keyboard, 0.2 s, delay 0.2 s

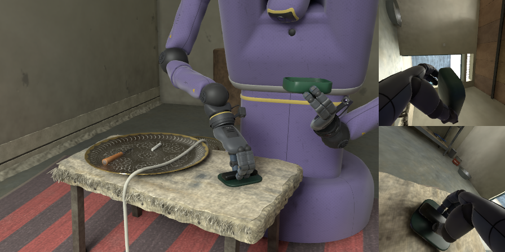R 119 362 863, 2 100 0, 38 -1 -93, 21, tips 17 24 105, 26 60 106, 7 60 106. L 260 152 822, -71 -71 1, 2 -1 100, 71, tips 16 1 106, 26 -86 107, 7 -86 107. Camera 688, 0 27 96, 100 1 0

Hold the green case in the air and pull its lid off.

R> x15 L> x15 thumb 1 1 1
